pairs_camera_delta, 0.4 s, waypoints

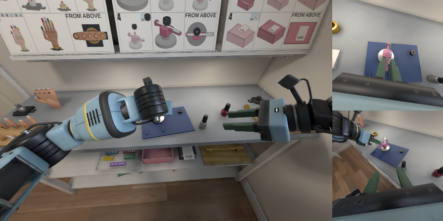R 198 30 352, -67 11 73, 56 -56 60, 48. L -39 6 481, -2 12 99, 100 -2 2, 12. Base. Head -1 43. Camera 1210, 0 -73 -68

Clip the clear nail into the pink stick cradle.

R: position x=+0 y=+0 z=+0 rotation rx=+0.0 ry=+0.4 rz=+0.3 | L: position x=+3 y=-2 z=+2 rotation rx=+0.1 ry=-5.0 rz=-4.6 grip=-2 | base forward=-1 left=+0 turn_left=+0.0 | head pan=-0.1 tilt=-0.2
